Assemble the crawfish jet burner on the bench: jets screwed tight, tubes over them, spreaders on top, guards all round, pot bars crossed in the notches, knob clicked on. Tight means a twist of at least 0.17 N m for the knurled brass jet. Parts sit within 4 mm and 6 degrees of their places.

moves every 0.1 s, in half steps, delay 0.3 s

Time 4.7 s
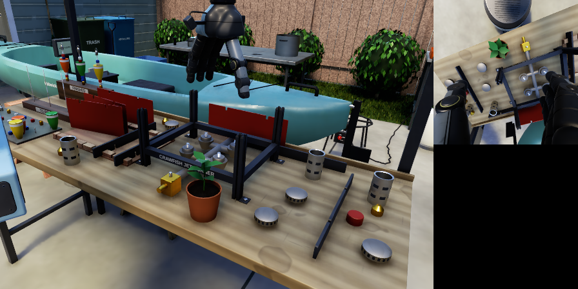C525 R502547443500600500442500582152t500408676i530590678m500590678r470590678e424417381

hold
B504500502
B516500508
B531500516
B544501523
B553501529
B558502530
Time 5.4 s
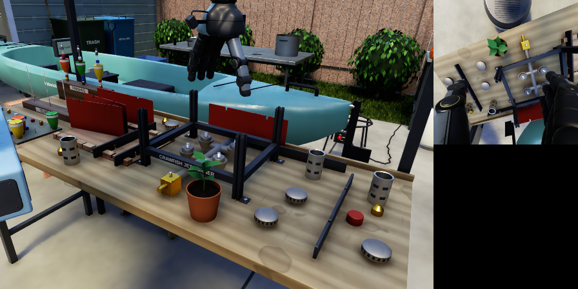C525 R506547452500600500440500580152t500408676i530590678m500590678r470590678e429417386

R499500502 B557502529
B552501526
B542501521
B530501516
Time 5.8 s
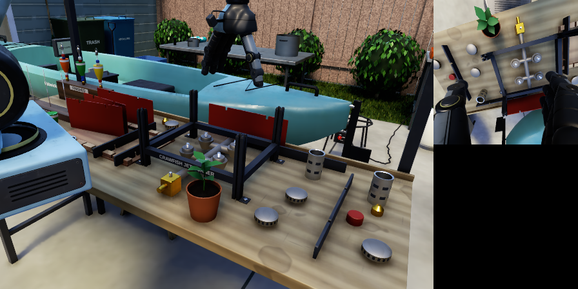C525 R515547476500600500433500575152t500408676i530590678m500590678r470590678e444417405

R498498495 B515500507
hold
hold
hold
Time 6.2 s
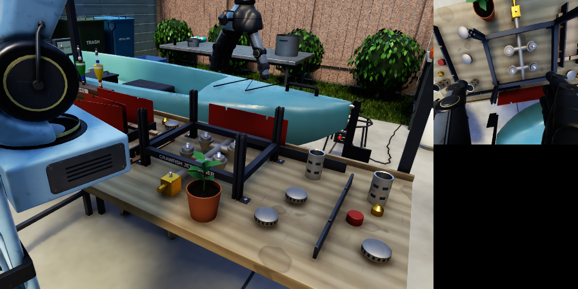C525 R520547491500600499430500572152t500408676i530590678m500590678r470590678e452417417

hold
hold
hold
hold
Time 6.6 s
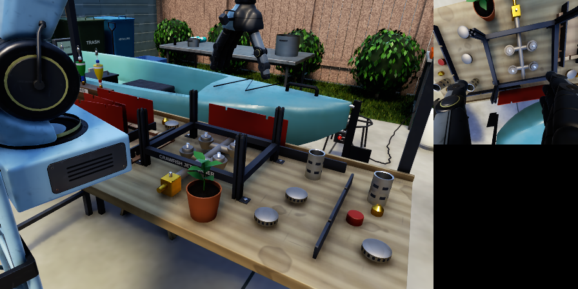C525 R520547490500600500430500572152t500408676i530590678m500590678r470590678e452417416

hold
R494500500t500502500i500498500m500498500r500498500
R487500501500498500500t500506500i500494500m500494500r500494500
R473502505500496500500t500509500i500491500m500491500r500491500
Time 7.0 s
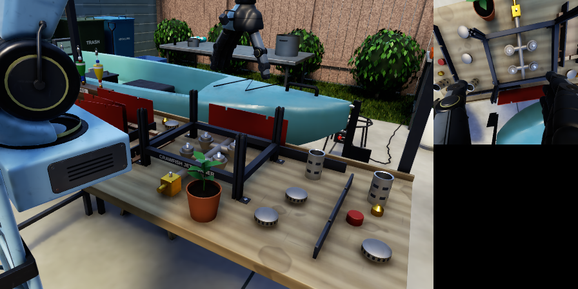C525 R519547490500600500430500572152t500408676i530590678m500590678r470590678e452417416

R459506506500494500500t500510500i500490500m500490500r500490500
R442510506500494500500t500510499i500490499m500490499r500490499
R429514507500492500500t500508499i500490499m500490499r500490499
R419516510500490500500t500507500i500490500m500490500r500490500
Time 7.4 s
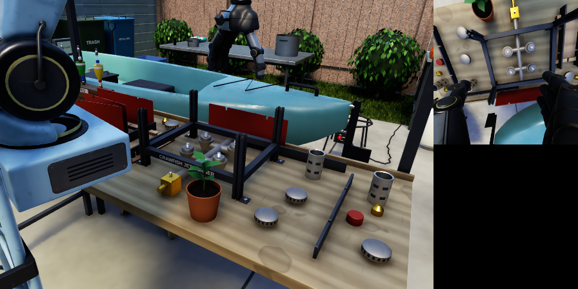C525 R514548491500600500428500570140t500417677i530580679m500580679r470580679e450416416

R417518511500490500500t500506500i500490500m500490500r500490500
R417518509500490500500t500507500i500489500m500489500r500489500
R419520510500490500500t500508500i500489500m500489500r500489500
R417520511499490502500t500508499i500489500m500489500r500489500
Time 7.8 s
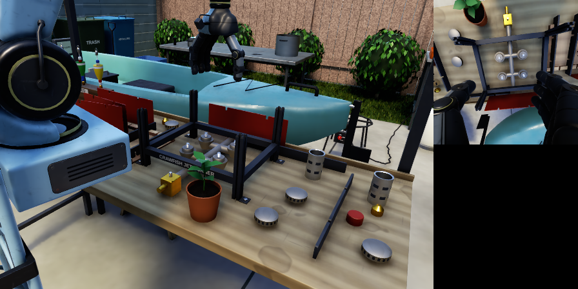C525 R497551493500600500424500565118t500426676i530567678m500567678r470567678e443414414

R417520511499490502500t500509499i500489500m500489500r500489500
R417518511500488500500t500509500i500489500m500489500r500489500
R417518509500490500500t500510500i500489500m500489500r500489500
R417518509501490503500t500510500i500489500m500489500r500489500
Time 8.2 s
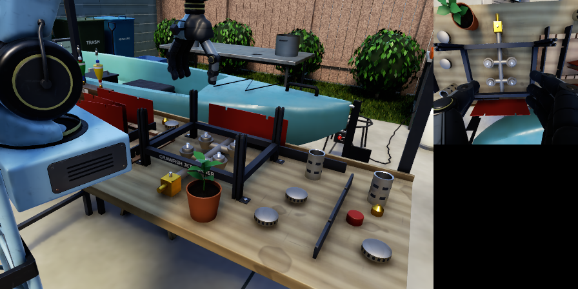C525 R477556496501600499419501558092t500436676i530552678m500552678r470552678e438413414

R417520511501490503500t500510500i500488500m500488500r500488500
R417520509500490500500t500510500i500488500m500488500r500488500
R417518511500490500500t500511500i500495500m500495500r500495500
R417518511499490502500t500511500i500495500m500495500r500495500
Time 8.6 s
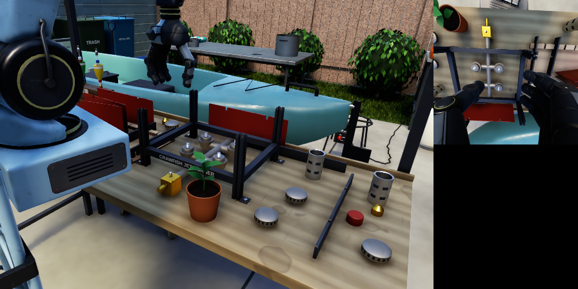C525 R461560498500600500415500552070t500446676i530540678m500540678r470540678e434413415

R419520510499488502500t500512500
R419520510502488501500t500508500i500499500m500499500r500499500
R417518511502490501500t500507498i500495499m500495499r500495499
R417518509499490502500t500501500i500499500m500499500r500499500
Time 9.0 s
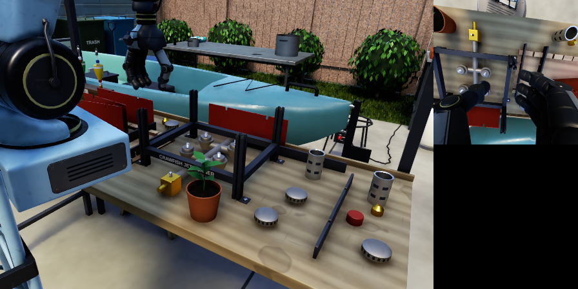C525 R441565501501600499410501544048t500460676i530532678m500532678r470532678e432413418

R417520511499490502500t500503500
R418522512500490500500t500504500i500499500m500499500r500499500
R419522510502490501500t500513497i500494499m500494499r500494499
R419526510501490503500t500501500i500501500m500501500r500501500
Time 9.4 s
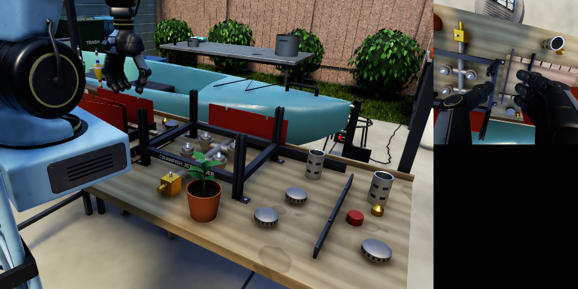C525 R425568503501600499408501538043t500463676i530530678m500530678r470530678e429414423

R424530509499490502500t500499501
R426536510500490500500
R426540510500492500500
R426544508501492503500
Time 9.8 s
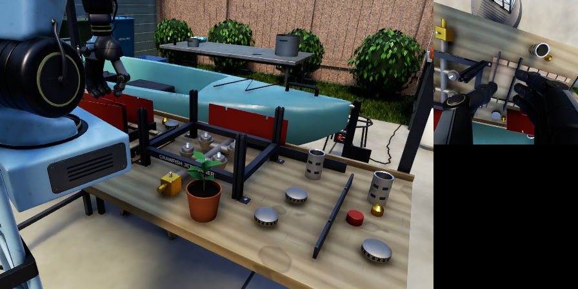C525 R407574505501600499405501531037t500469675i530529678m500529678r470529678e427417432

R428546509501490503500
R430546510500490500500
R427544511500492500500
R426544508502492501500
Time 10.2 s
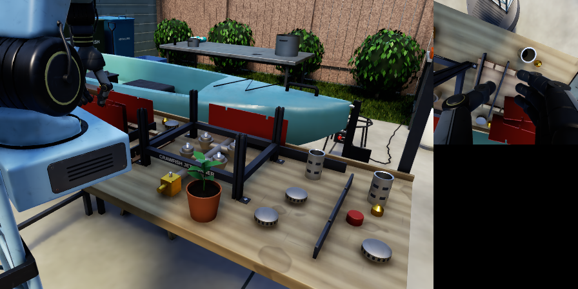C525 R391584507501600499403501525040t500467676i530531678m500531678r470531678e422422444

R428544509502490501500
R429546507501490503500
R431548508501492503500e451534545
R439550509500492500500
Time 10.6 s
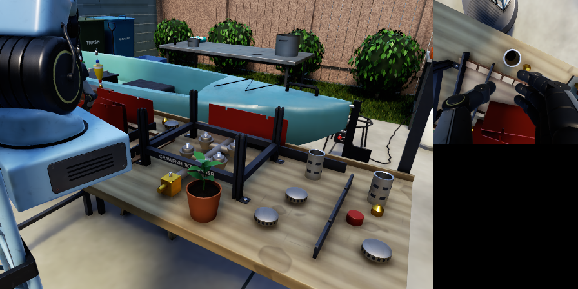C525 R376594509501600499402501518040t500467676i530531678m500531678r470531678e414429456

R448556506500494500500
R464562505502496501500
R477564504502496501500
R487558501
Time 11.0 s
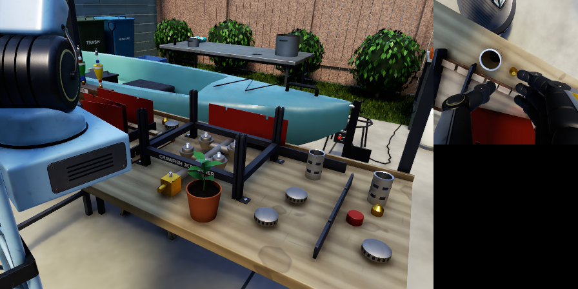C525 R361607511501600499401501512040t500467676i530531678m500531678r470531678e403437466

R496552499
R501536498
R502520501
R500508500
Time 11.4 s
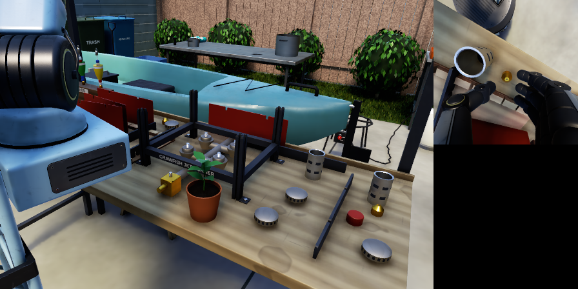C525 R359619512501600499401501511040t500467676i530531678m500531678r470531678e396445474

hold
hold
hold
hold
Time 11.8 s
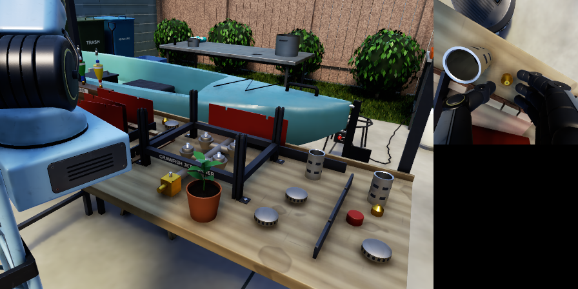C525 R359621512501600500401501511040t500467676i530531678m500531678r470531678e395447476

R502506501
R501514503
R499526504
R499534504t500502500i500499500m500499500r500499500
R499536502t500505500i500496500m500496500r500496500
R500534500
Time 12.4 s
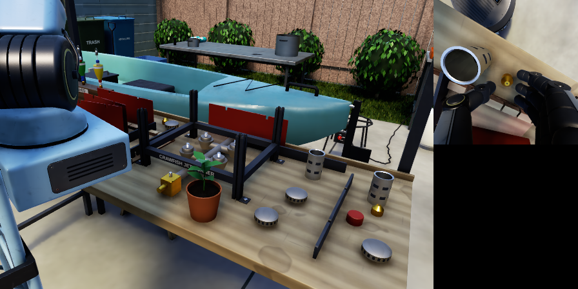C525 R359623512501600500401501511040t500467676i530531678m500531678r470531678e394450477

R501524498t500505500i500496500m500496500r500496500
R501514498i500496500m500496500r500496500
Rt500503499i500499500m500499500r500499500
Rt500507498i500497499m500497499r500497499
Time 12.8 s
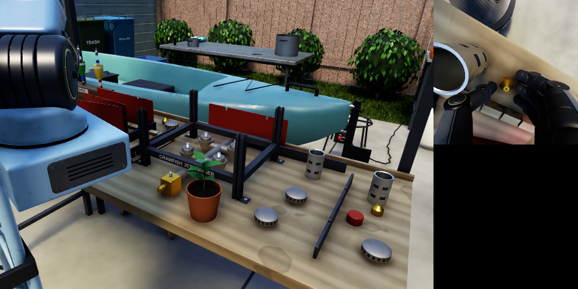C525 R359631513501600499401501511032t500472676i530527678m500527678r470527678e391454481

Rt500511497i500495499m500495499r500495499
Rt500511497m500494499
Rt500510497i500496499m500492498r500496499
Rt500509497i500497499m500490497r500496499
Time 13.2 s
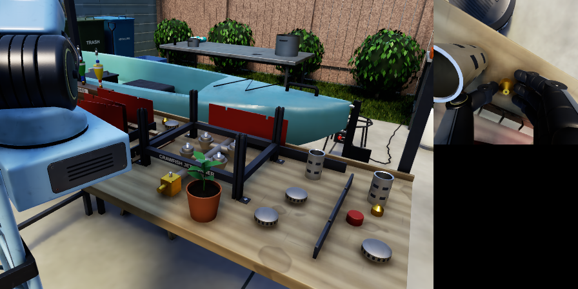C525 R359632512501600500401501511027t500475675i530524677m500526678r470524677e390455481

Ri500497499m500489497
Ri500498500m500488497
hold
hold
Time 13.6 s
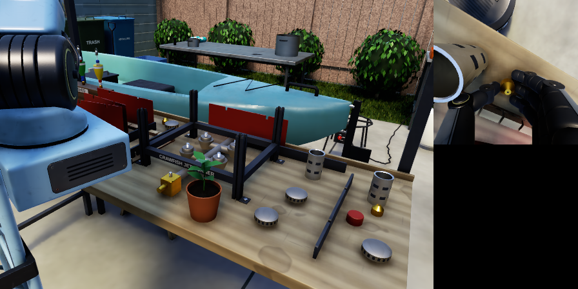C525 R359632512501600500401501511026t500478675i530518676m500527678r470518676e390455481

R500496500
R500488500
R500472500
R503454499
R507434498500498500500
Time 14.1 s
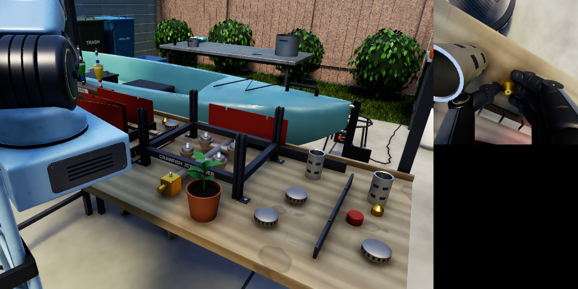C525 R359631513501600500401501511026t500478675i530518676m500527678r470518676e391454481

R515422501500494500500
R531416503500490500500
R550420504498486499500
R571430506498478499500
